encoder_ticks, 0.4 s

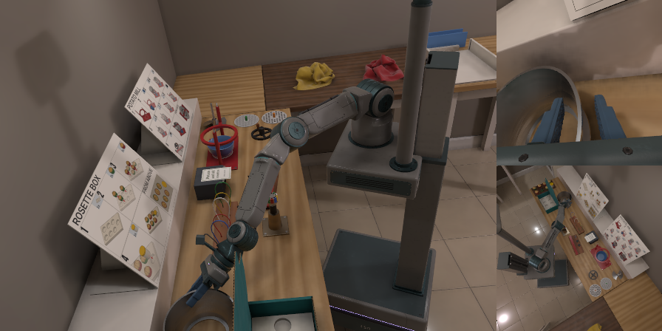R joints -56 83 42 47 59 -28 118, 383 814 71, 45 72 -52, 60 -68 -42, 36. Torso joints 595. Base. Camera -164 1330 995, 41 -71 -58, -90 -42 -13
1409,2990,2526,2584,2717,1732,3392,36,595,0,0,2048

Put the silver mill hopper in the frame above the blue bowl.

1408,2992,2525,2580,2720,1733,3389,0,595,0,0,2048
